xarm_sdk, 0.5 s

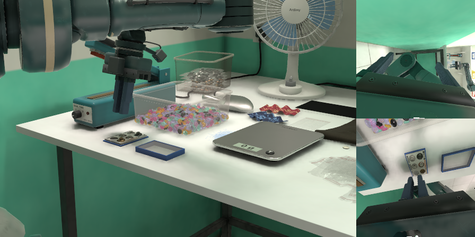R 320 -395 824, -11 21 -97, -87 -50 -1, 12. L 78 344 513, 80 -57 -18, -8 -41 91, 110. Base. Camera -788 -144 1125, 91 -32 -28, -33 -94 0
right.set_servo_cartesian([320.3, -395.4, 823.5, -179.6, 13.7, -60.1])
right.set_gripper_position(92)
left.set_servo_cartesian([78.5, 343.5, 512.6, 101.3, -21.9, 50.2])
left.set_gripper_position(850)
base.move(0.0, 0.0, 0.0)

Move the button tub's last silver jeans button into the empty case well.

right.set_servo_cartesian([352.8, -467.5, 869.4, -179.6, 9.6, -60.1])
right.set_gripper_position(69)
left.set_servo_cartesian([78.5, 343.5, 512.5, 101.3, -21.8, 50.2])
